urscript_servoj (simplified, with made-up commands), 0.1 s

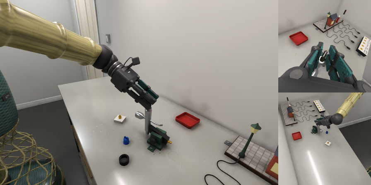R joints 138 47 39 112 -121 -76 -75, 818 -404 1018, 61 -53 -59, -66 -76 0, 20. Torso joints 503. Camera 655 -761 1225, 30 86 -42, 95 -32 1
servoj([2.4117, 0.8214, 0.6839, 1.9598, -2.1100, -1.3244, -1.3012])
rq_move(210)
set_torso([0.503])

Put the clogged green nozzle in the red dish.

servoj([2.4114, 0.8211, 0.6837, 1.9605, -2.1098, -1.3246, -1.3000])
rq_move(255)
